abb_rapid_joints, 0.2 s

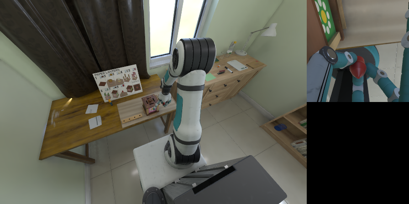R joints 17 23 124 0 32 134, 468 -126 884, 1 0 -100, -87 -49 0, 17, tips 0 -16 145, 100 -33 140, 10 14 146, -10 14 146, -99 -32 140. Torso joints 683. Base. Head -22 53. Camera 10 158 1621, 56 -22 -80, -37 -93 0
MoveAbsJ [17.2,23.5,124.4,-0.1,31.7,133.9], vmax, fine, tool0;
g_MoveTo 17.4;
Set_thumb [0.0,-16.2,145.0];
Set_index [100.2,-32.8,139.7];
Set_middle [10.1,13.6,145.7];
Set_ring [-9.8,13.8,145.8];
Set_little [-98.9,-32.1,139.7];
Set_torso [682.9];
Set_base [0.0,0.0,0.0];
Set_head [-21.8,53.2];

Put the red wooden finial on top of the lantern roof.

MoveAbsJ [14.6,17.7,122.4,-0.1,39.9,136.5], vmax, fine, tool0;
g_MoveTo 2.4;
Set_thumb [0.0,-5.9,139.5];
Set_index [101.0,-33.1,139.5];
Set_middle [4.2,5.9,140.9];
Set_ring [-4.7,6.3,141.3];
Set_little [-91.8,-30.1,143.7];
